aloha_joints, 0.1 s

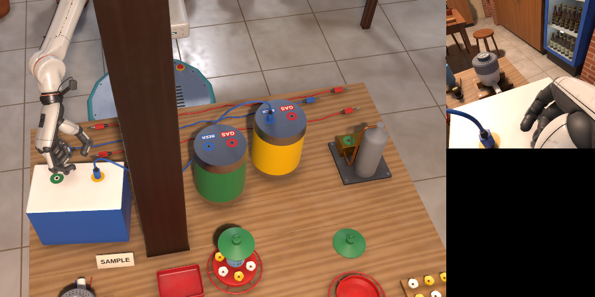R joints 25 45 63 18 41 6, 866 -246 227, 33 50 -80, 70 -70 -15, 18, tips 24 38 154, 24 94 156, 9 62 105, -14 57 94, -30 55 84. Torso joints 459. Base. Camera 1889 -34 1563, -59 13 -79, 19 98 1
[0.444, 0.778, 1.104, 0.318, 0.709, 0.099, 0.14, 0.024, 0.038, 0.154, 0.024, 0.094, 0.156, 0.009, 0.062, 0.105, -0.014, 0.057, 0.094, -0.030, 0.055, 0.084, 0.459, 0.000, 0.000, 0.000]

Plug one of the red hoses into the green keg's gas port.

[0.421, 0.750, 1.110, 0.127, 0.735, 0.364, 0.13, 0.024, 0.038, 0.154, 0.024, 0.094, 0.156, 0.009, 0.062, 0.105, -0.014, 0.057, 0.094, -0.030, 0.055, 0.085, 0.459, 0.000, 0.000, 0.000]
